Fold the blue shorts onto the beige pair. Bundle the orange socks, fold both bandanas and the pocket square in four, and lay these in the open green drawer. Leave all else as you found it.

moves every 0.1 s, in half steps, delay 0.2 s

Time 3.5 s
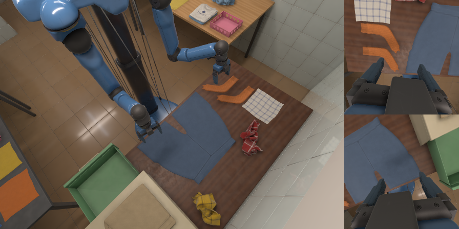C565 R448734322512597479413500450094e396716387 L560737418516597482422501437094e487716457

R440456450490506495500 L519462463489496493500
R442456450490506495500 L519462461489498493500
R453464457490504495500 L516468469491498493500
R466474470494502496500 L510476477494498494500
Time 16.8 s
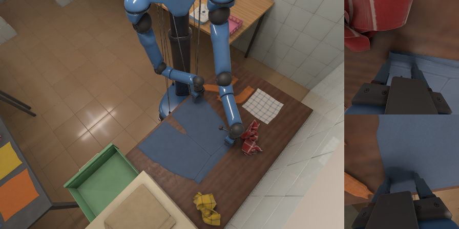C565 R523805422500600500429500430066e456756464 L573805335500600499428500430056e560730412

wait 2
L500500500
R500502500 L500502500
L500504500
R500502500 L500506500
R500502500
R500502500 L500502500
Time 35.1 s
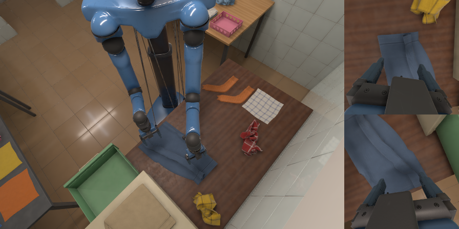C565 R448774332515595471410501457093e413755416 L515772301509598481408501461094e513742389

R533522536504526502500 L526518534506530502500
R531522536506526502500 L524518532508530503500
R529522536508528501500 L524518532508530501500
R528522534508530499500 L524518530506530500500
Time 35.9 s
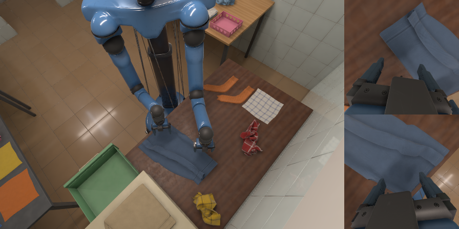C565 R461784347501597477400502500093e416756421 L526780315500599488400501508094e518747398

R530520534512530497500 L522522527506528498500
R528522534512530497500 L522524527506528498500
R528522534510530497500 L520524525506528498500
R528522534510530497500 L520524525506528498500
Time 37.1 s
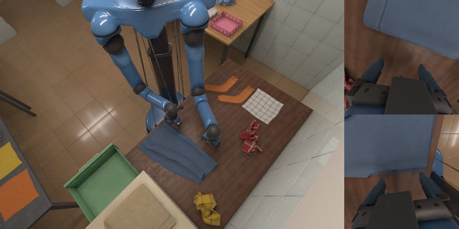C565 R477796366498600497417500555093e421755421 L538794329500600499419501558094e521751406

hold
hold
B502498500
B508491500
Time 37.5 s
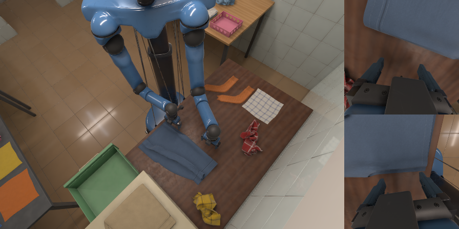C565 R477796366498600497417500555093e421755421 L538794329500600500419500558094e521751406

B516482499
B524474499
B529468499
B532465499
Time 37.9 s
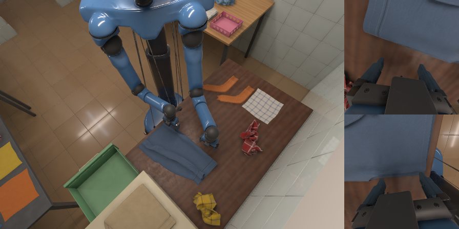C565 R471796360498600497417500556093e414755414 L532793323500600499419500558094e514751400

B531465499
B528469500
B523475500
B516483499
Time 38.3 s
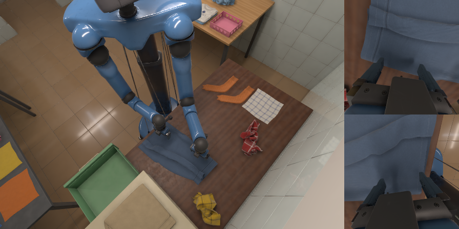C565 R455796345498600497417500556093e399755400 L516794308501600500419501558094e500751385

B507492499
hold
hold
hold
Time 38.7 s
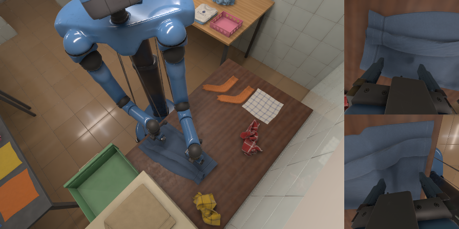C565 R450796340498600497417500556093e395755396 L511794303501600500419501558094e495751380

hold
hold
hold
hold
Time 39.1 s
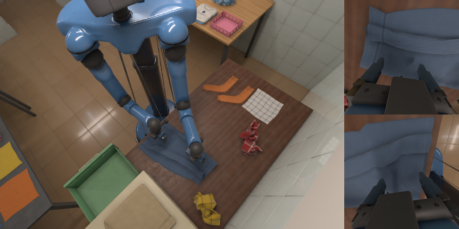C565 R451796341498600497417500556093e395755396 L512793304500600500419500558094e495751381

hold
hold
R500504502 L502506500
R500508500 L500512498
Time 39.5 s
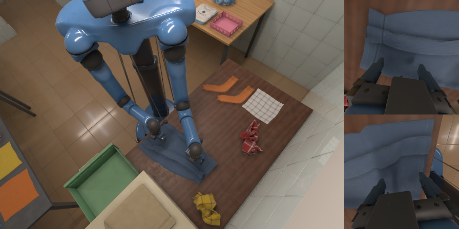C565 R451796341498600497417500556093e395755396 L512793304500600500419500558094e495751381

R502514500502500498500 L502520496
R502518502 L502526496
R502520502502500498500 L504528494
R502520502504498498500 L502528494
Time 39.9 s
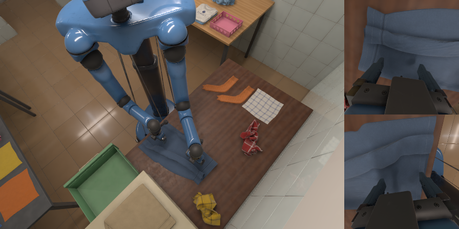C565 R451799341499600498417500556093e394755396 L512798303500600500419500558094e495751381

R500522498 L500526494
R498522496 L495524492
R493518490 L491518487
R487510485 L485510483
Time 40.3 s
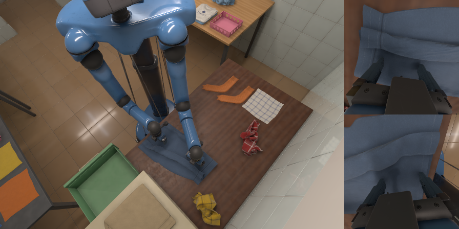C565 R451804341500600500417500555093e394755396 L512804301500600500419500558094e495750380

R484504479 L483504479
R484500477 L484500479
R482498477 L484498479
R482500477 L484498479
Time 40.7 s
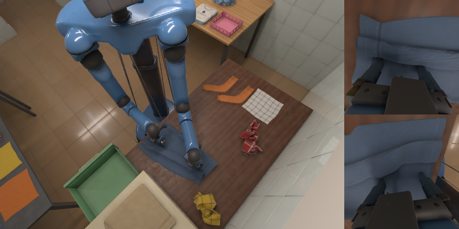C565 R448805337500600500417500555093e394755395 L509805297500600500419500558094e495749376

R482500477 L485500481
R482500477 L485500481
R482500477 L484498479
R482498477 L486498479
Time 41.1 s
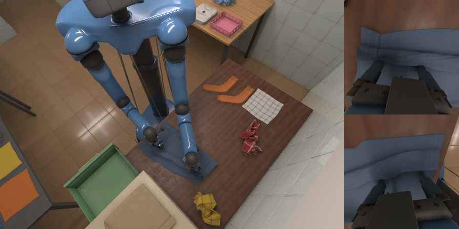C565 R444805332500600500417500555093e394755393 L505805293500600500419500558094e494747372

R482498477 L487500481
R482500477 L487500481
R485500481 L487500485
R491500487 L491500489
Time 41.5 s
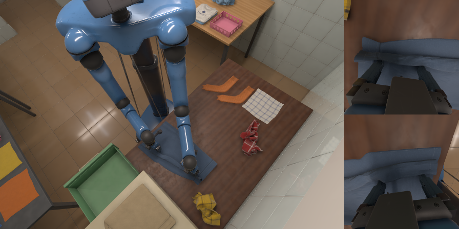C565 R440805327500600500417500555093e394754391 L502805288500600500419500558094e493745368

R496500494 L496498494
hold
hold
hold
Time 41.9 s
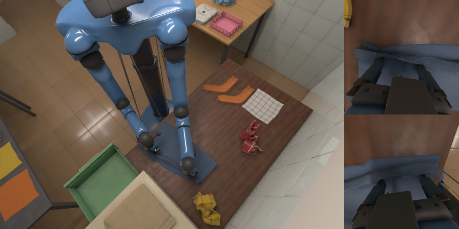C565 R439805325500600500417500555093e394754390 L501805287500600500419501558094e493744367

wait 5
L500500500
hold
R496498496
R489498487 L498498498
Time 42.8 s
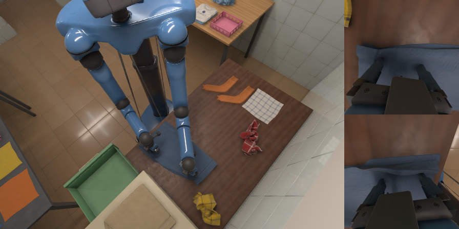C565 R439805325500600500417500555093e394754390 L501805287500600500419500558094e493744367

R480500475 L498496496502498502500
R474500466 L495492492
R469500458 L495486490500500500500
R469498458500498500500 L493476490498502500500
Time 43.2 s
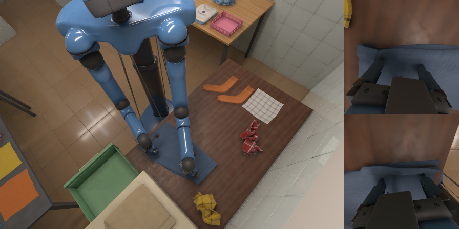C565 R435805320500600500417500555093e393754388 L500804286499600501418499558094e493743365

R476490468500494500500 L491466493498506502500
R487472481500488500500 L490454495496510502500
R495464490498482500500 L492452497496512502500
R500464494492478503500 L494460500496514498500
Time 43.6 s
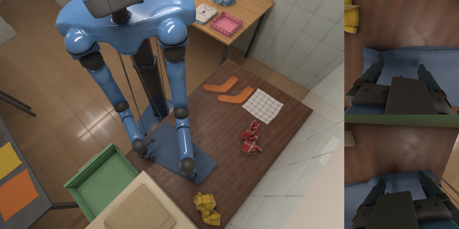C565 R430803313500600500414500551093e394752384 L499797284499600499421500561094e492743365

R502468496488476503500 L496468500494514496500
R504470498484474503500 L496476502494514494500
R504470498482472503500 L496478504493512492500
R506468496482472503500 L494478506493512490500
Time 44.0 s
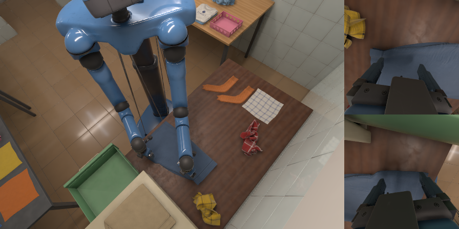C565 R430795312499600492406502535093e393753385 L498790284500600495428504569094e492744366

R508466497484472503500 L494478506493514490500
R510462497482472505500 L494476506493514492500
R512458497482472505500 L493476509493512492500
R512456497482472503500 L493476509493512490500
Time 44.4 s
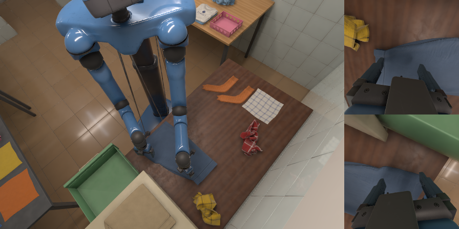C565 R432788311499598478401502513093e393754389 L496785285506599489436512575094e490746370

R510460499484476503500 L493478509495512492500
R508468499488482503500 L492484507496510494500
R506480500492488501500 L496490504
R504490500 L500494502500502498500
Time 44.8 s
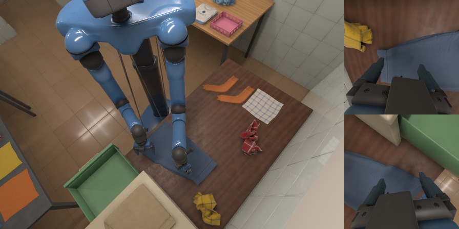C565 R434779311502594467400500495093e392754391 L495780287511598484443519580094e488747373

L500498500
R500500498
hold
B500499502
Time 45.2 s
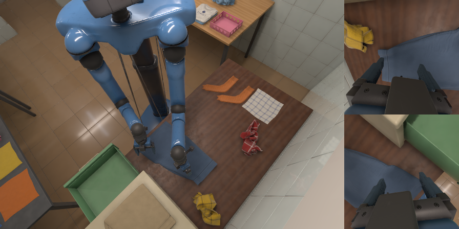C565 R435778310503594466400500493093e392755392 L495780287511598484444520581094e488748373

B500495510
B500490521
B500484534
B499479544
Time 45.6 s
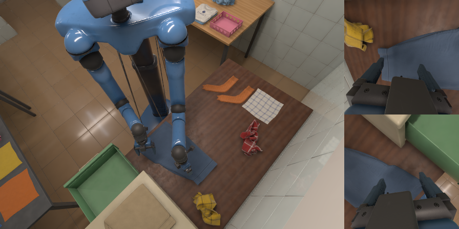C565 R437778310504594466401500490093e391755390 L497780289512598484442520579094e488747375

B499474554
B500471562
B500468568
B500466572
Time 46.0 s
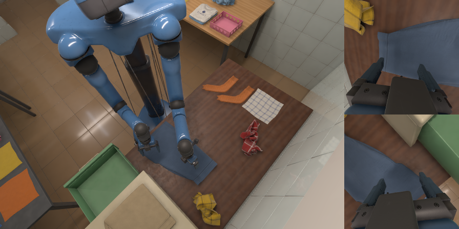C565 R445778312509594467403500474093e388755383 L508780301514598486430520568094e485747383

B500464576
R498500500 B501464577
B501465575
B501467572
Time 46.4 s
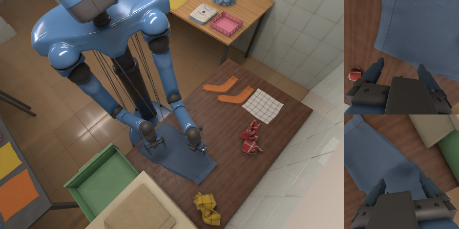C565 R456778316516594470412500453093e384755373 L520780320517598490416520551094e480747395

B500469567
B500472561
B500476552
B500481541
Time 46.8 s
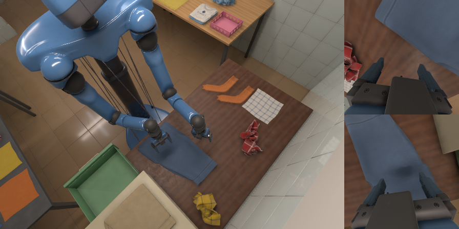C565 R466778322522594474424500435093e384755363 L528780339519598493407520532094e472747404

B499486531
B499491519
B499497508
hold
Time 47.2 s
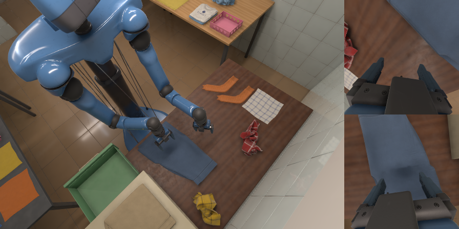C565 R469778326525594477430500428093e384755358 L530780348519598495405520523094e468748408

hold
hold
hold
hold
